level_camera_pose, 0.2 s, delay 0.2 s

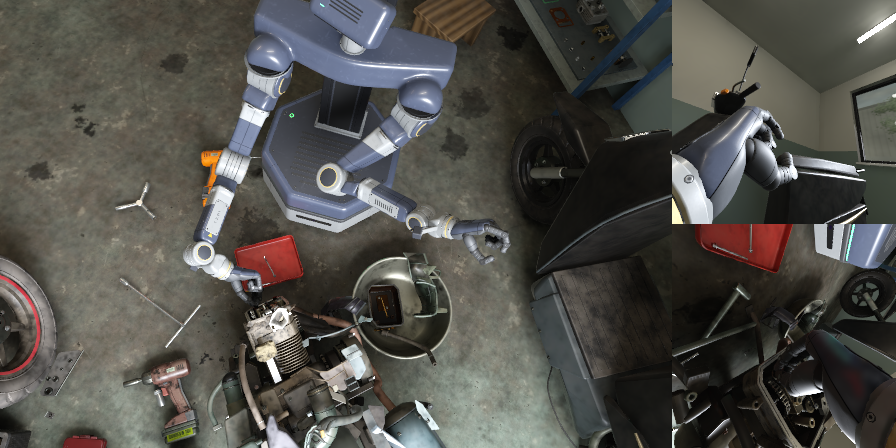R -100 1350 270, 39 43 -82, 68 46 57, 0, tips 17 44 122, 23 53 124, 6 49 122, -10 43 56, -22 42 51. L 511 963 315, 57 -4 -82, -40 86 -32, 12, tips 18 -28 106, 17 -66 108, 6 -43 74, -10 -40 66, -22 -39 60. Base. Camera 1641, 10 92 37, 99 -11 0
R475837318539543418568546557000t500500500i500500500m500500500r500500500l500500500 L628741329557496418460586468012t500500500i500500500m500500500r500500500l500500500 B500500500

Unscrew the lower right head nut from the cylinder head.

R476838317539543419493590544000t500510496i499495498m500499500l500500501 L628741329557496418460586468013m500499499
